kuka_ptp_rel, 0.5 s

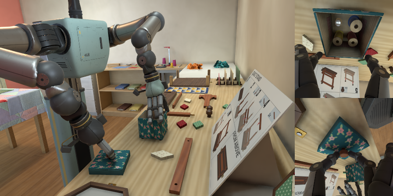R joints 108 86 -128 114 -51 11 -34, 433 -361 48, 17 43 -89, -89 46 5, 20, tips 0 -20 145, 23 101 130, 0 18 146, -23 99 132. L joints 101 -8 -108 83 -72 -1 96, 534 -107 99, 25 1 -97, -9 100 -1, 113, tips 0 66 145, 23 -98 133, 0 -64 147, -23 -101 130. Torso joints 711. Camera 812 -830 397, -41 87 -28, 91 41 -6

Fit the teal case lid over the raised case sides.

R: PTP_REL {A1 4.42, A2 1.20, A3 3.52, A4 3.01, A5 -6.55, A6 1.29, A7 3.92}
R: GRIP(18.5)
R: SET_index({index_x 0.0, index_y -1.2, index_z 1.3})
R: SET_middle({middle_x 0.0, middle_y -0.9, middle_z 0.3})
L: PTP_REL {A1 9.61, A2 3.16, A3 -0.29, A4 31.76, A5 2.08, A6 -10.40, A7 13.75}
L: GRIP(113.8)
L: SET_ring({ring_x 0.0, ring_y 1.7, ring_z 0.7})
